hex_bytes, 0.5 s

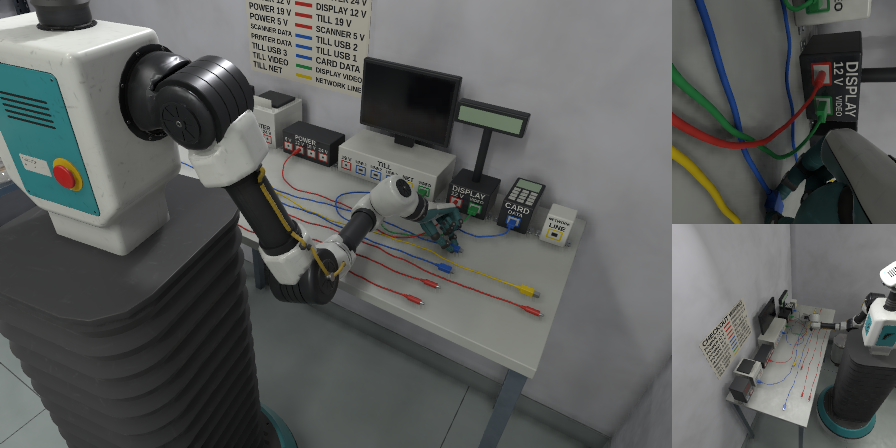R 299 682 863, 59 72 -36, 52 0 85, 3, tips 15 34 124, 15 60 126, 7 44 68, -10 40 59, -21 39 54. Base. Camera 695, 2 59 81, 100 -3 0

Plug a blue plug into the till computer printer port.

7D186E53C688804687FFF7F778D82E7E986D8308028107CD7F58157E57F98127E2800800800
